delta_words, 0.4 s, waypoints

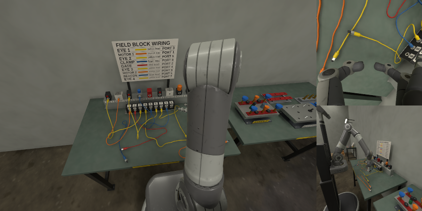R 247 695 501, -14 96 24, -60 -27 75, 24, tips 0 -25 158, 30 124 157, 0 22 160, -30 125 157. Base. Head -8 47. Camera 814, 0 73 68, 100 0 0

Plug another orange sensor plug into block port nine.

R right 147 down 35 near 64 tipnear 6 cw 22 tipright 4 open 1t500500500i500500500m500501500r500500500
